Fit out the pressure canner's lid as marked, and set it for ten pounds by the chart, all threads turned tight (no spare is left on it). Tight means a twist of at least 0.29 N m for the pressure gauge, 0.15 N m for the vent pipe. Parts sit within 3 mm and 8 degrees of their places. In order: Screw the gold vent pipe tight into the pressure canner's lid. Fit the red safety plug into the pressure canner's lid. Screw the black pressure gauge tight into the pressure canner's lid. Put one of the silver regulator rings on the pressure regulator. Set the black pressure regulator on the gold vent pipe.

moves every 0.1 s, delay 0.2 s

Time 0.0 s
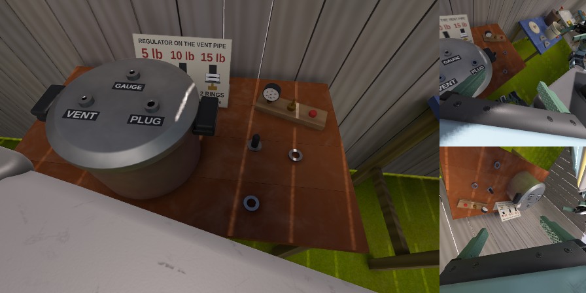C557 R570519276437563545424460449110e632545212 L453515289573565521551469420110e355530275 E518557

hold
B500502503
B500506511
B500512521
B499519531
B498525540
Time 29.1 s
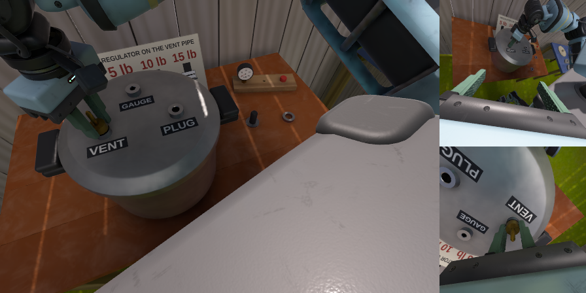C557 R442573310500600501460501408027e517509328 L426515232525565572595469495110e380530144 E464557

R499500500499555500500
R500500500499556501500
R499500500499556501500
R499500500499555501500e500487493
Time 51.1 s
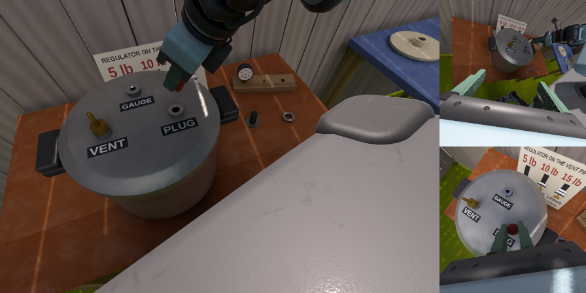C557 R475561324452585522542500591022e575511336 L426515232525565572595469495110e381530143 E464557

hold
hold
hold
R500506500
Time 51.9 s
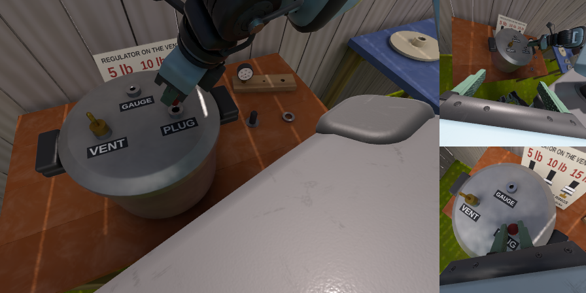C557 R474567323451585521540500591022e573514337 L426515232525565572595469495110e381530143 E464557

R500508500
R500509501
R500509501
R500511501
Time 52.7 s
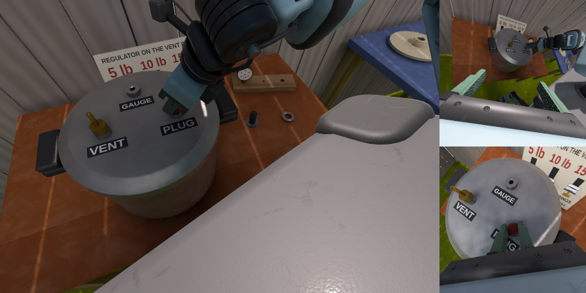C557 R473572323450583522540500592022e572517339 L426515232525565572595469495110e380530144 E464557

R499501502500500500500
hold
hold
hold
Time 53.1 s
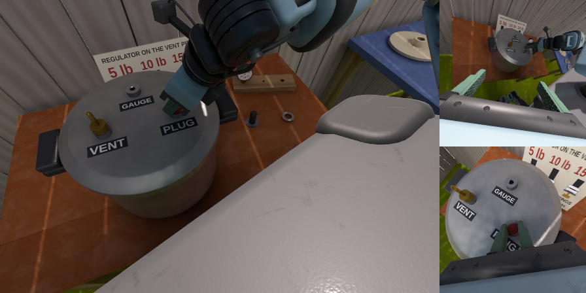C557 R474572323448583523540500592022e573518339 L426515232525565572595469496110e381530143 E464557

hold
R499500502
R499499502
hold
hold
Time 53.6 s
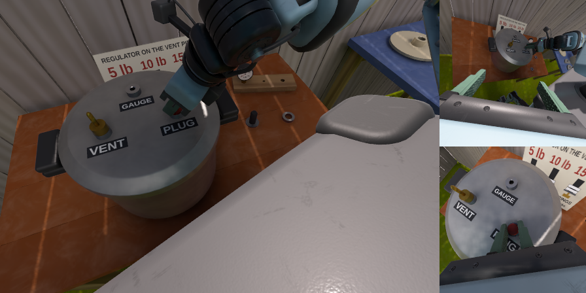C557 R474572322449583523540500592022e573518338 L426515232525565572595469495110e381530143 E464557

hold
R499499502500500500516
hold
hold
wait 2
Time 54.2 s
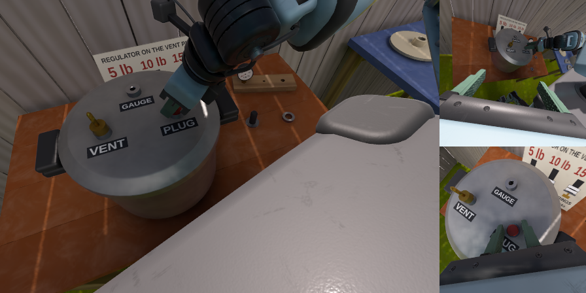C557 R473572323449583523540500592038e573518338 L426515232525565572595469495110e381530143 E464557

hold
R500489500500501500540
R502478503499502500540
R509475517497504501540
R517479534495507502531e532502492
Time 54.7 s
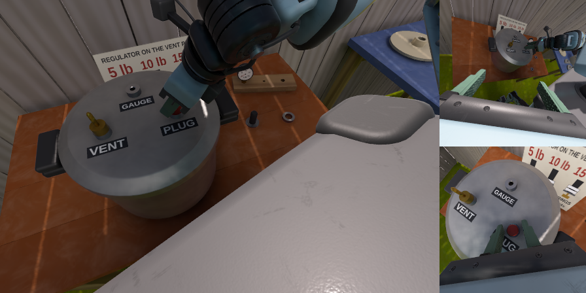C557 R473570323449583523540500591042e573517338 L426515232525565572595469495110e381530143 E464557

R523490546493511503500e536509491
R526502552491513504500e534514490
R526511554491515504500
R526515553490516504500
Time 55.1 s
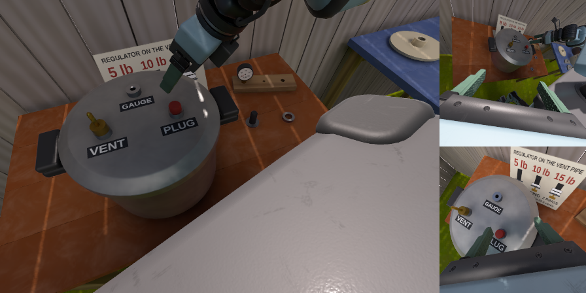C557 R480562336449583523550507586088e584517335 L426515232525565572595469495110e381530143 E464557

R526519552489517501500
R527522551487518498500
R527525549486519494500
R527527548486519491500e486500507
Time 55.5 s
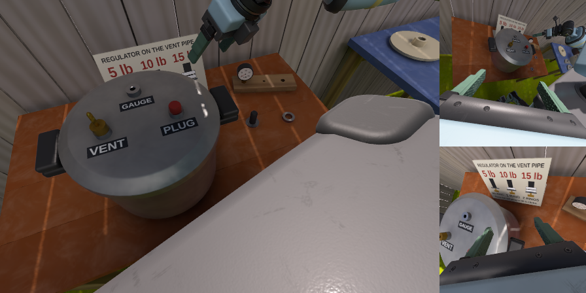C557 R492568359450584522568522570088e595525331 L426515232525565572595469495110e381530143 E464557

R527529547486519488500e478497510
R527531546486519486500
R526534544487519484500
R525535541490517484500
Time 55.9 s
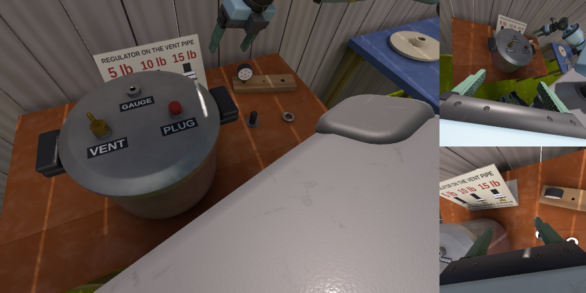C557 R504580380467593514587525542088e590526334 L426515232525565572595469496110e381530143 E464557

R521536535493514486500
R517535529495512489500
R512532520496509492500
R507528512498506494500
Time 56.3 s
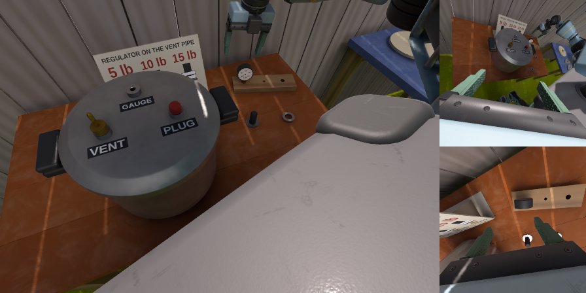C557 R516596398490599503598509515088e573529340 L426515232525565572595469496110e381530143 E464557

R503521505500503496500
R501514502
hold
R500502500500500500500
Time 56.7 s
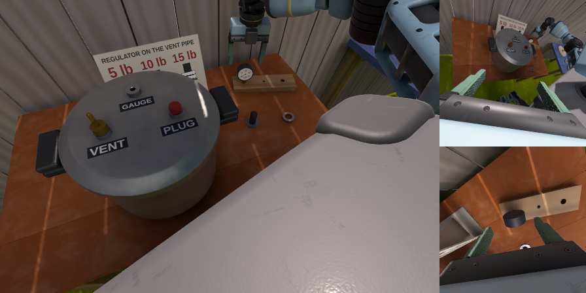C557 R519608404500600499600500505088e563536342 L426515232525565572595469496110e381530143 E464557

hold
hold
R501509500
R503519501
R502524501
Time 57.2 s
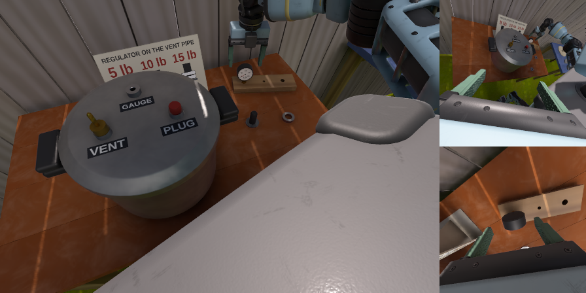C557 R519609404500600500600500504088e562537342 L426515232525565572595469495110e381530143 E464557

R500522501
R500518500
R500512500500500500460
R500506500500500500460
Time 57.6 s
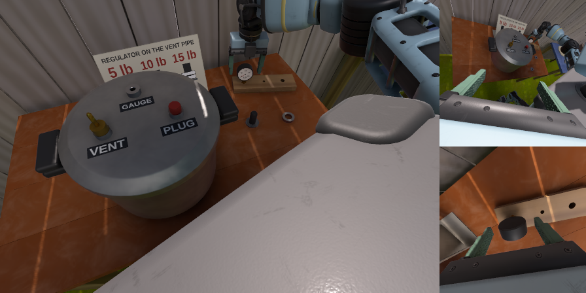C557 R520618404500600499600500505088e561541342 L426515232525565572595469496110e381530143 E464557

R500502500500500500460
R500500499500500500460
R500500499500500500460
R500500500500500500490
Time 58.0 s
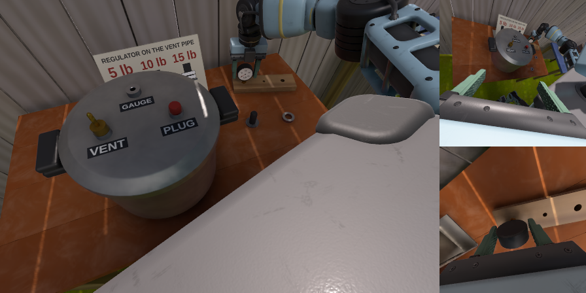C557 R520622404500600499600500505056e560543342 L426515232525565572595469495110e381530143 E464557

R500498500500500500490
R500490500500500500490e501490501
R499479499e505485501
R494467494500499500500e509481500
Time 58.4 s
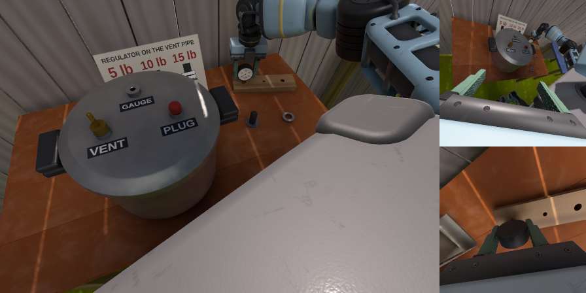C557 R520621404500600499600500505055e560543342 L426515232525565572595469495110e381530143 E464557

R488459487500498500500e512478499
R480454480500497500500e509475499
R474455474499496500500e505475498
R470455470499496500500e500475499
